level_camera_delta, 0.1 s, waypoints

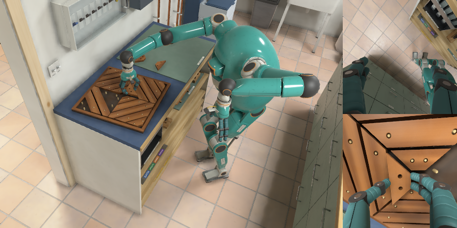R -171 1157 1316, 5 100 3, -90 6 -43, 38, tips 0 -27 145, 12 28 146, -12 28 146. L 270 985 898, 0 100 1, -25 -1 97, 126, tips 0 75 145, 12 -74 147, -12 -74 147. Base. Camera 1209, 4 71 70, 100 -6 0

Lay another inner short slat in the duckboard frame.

R499506500499499500485t500518495i500485496m500485496 L499500500499500500500 B500500500
